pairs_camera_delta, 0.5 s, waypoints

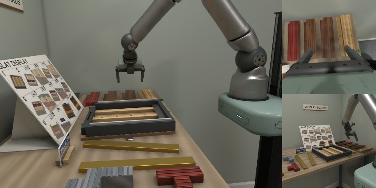R -55 -74 1078, -3 68 73, 100 -5 8, 110. Base. Camera 1150, -3 -97 -23

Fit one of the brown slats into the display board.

base forward=-1 left=-74 turn_left=+0.0
